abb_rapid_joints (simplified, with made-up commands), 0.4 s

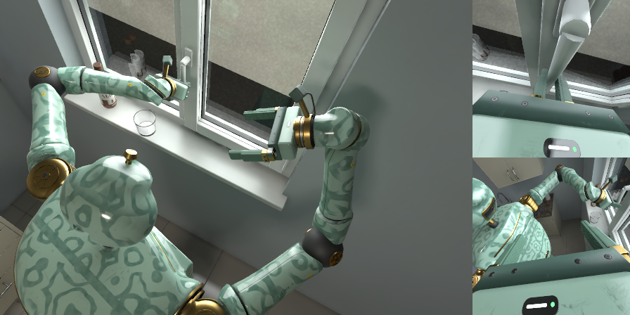R joints 91 21 -31 84 -91 121 -61, 335 -58 635, -39 80 -45, 91 40 -9, 110. L joints 101 63 -100 118 65 -84 -77, 543 333 354, 80 20 -57, 24 -97 -1, 17. Torso joints 723. Camera -29 -257 1191, 47 26 -84, 63 -76 12
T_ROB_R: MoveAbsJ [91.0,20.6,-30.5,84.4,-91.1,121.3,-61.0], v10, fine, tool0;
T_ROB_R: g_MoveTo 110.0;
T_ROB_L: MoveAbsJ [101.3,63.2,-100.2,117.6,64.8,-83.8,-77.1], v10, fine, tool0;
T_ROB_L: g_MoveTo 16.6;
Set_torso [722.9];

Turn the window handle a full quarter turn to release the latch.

T_ROB_R: MoveAbsJ [95.7,12.2,-36.9,66.6,-91.1,123.5,-58.1], v200, fine, tool0;
T_ROB_R: g_MoveTo 100.6;
T_ROB_L: MoveAbsJ [100.6,62.9,-100.1,116.3,63.8,-82.2,-77.5], v20, fine, tool0;
T_ROB_L: g_MoveTo 0.0;
